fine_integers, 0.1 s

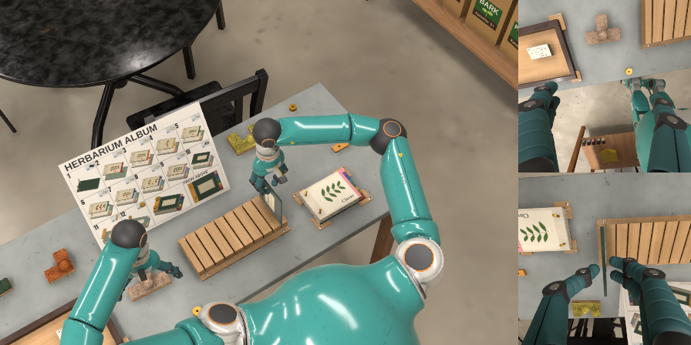R 481 -14 171, -1 -1 -100, -24 97 -1, 13, tips 0 -16 146, 12 14 147, -12 15 147. L 271 365 243, -1 1 -100, 0 -100 -1, 126, tips 0 75 145, 12 -74 147, -12 -74 147. Base. Camera -402 269 1620, 53 -15 -83, -32 -95 -3
48131,-1389,17098,3862,-31083,164,1336,0,-1567,14573,1151,1443,14663,-1152,1515,14682,27100,36462,24312,-31294,16,93,12610,0,7514,14544,1152,-7405,14655,-1151,-7405,14655,0,0,0

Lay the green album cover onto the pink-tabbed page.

48132,-1388,15998,3865,-31092,147,1410,0,-1570,14571,1151,1451,14660,-1151,1537,14678,27088,36456,24321,-31293,16,91,12610,0,7514,14544,1152,-7405,14655,-1151,-7405,14655,-3,5,0
